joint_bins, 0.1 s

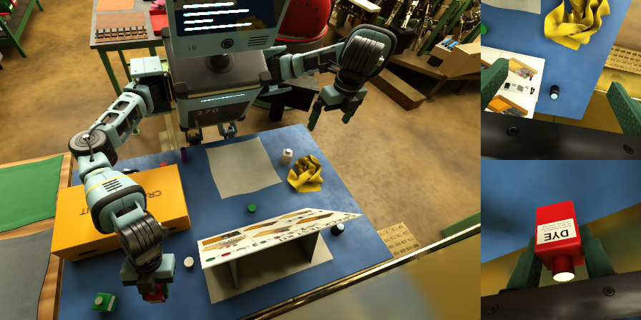R joints 125 36 -92 62 -102 77 -139, 723 -336 118, 37 -10 -92, 24 97 0, 40. L joints 162 41 -100 90 123 -108 51, 470 240 339, 0 0 -100, 0 100 0, 110. Torso joints 376. Base. Camera 864 -199 812, -56 24 -80, 32 95 6

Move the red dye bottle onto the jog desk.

138 134 123 142 134 131 131 78 129 128 128 128 128 127 128 255 127 128 128 128
